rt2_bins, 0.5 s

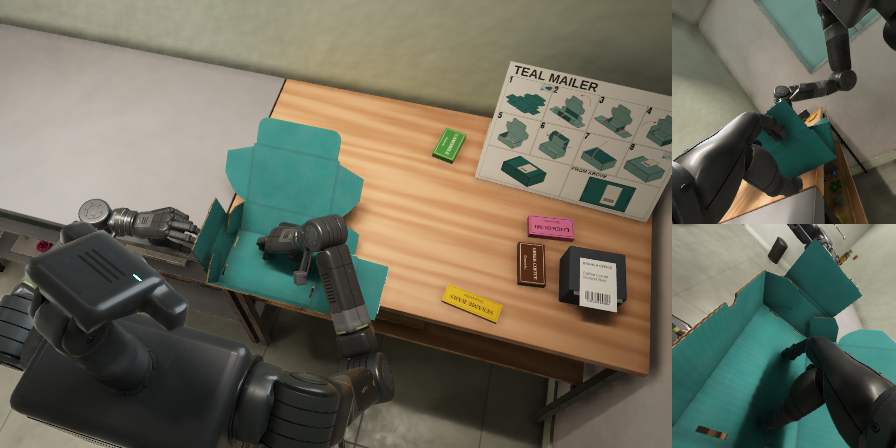R 396 -26 795, 5 2 -100, 6 100 3, 96, tips 16 -12 123, 23 98 127, 6 100 124, -10 41 65, -21 40 59. L 351 176 853, 10 -73 -67, -9 67 -74, 66, tips 15 -6 125, 24 -86 126, 6 -88 125, -10 -40 66, -21 -39 60. Base. Camera -88 -335 1969, 45 16 -88, 28 -96 -4

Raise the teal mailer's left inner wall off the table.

0 128 128 128 128 128 128 11 128 128 128 128 128 128 128 128 128 128 128 128 128 128 128 128 142 125 128 129 130 76 128 128 128 128 127 127 128 129 128 128 128 128 128 128 128 128 128 128
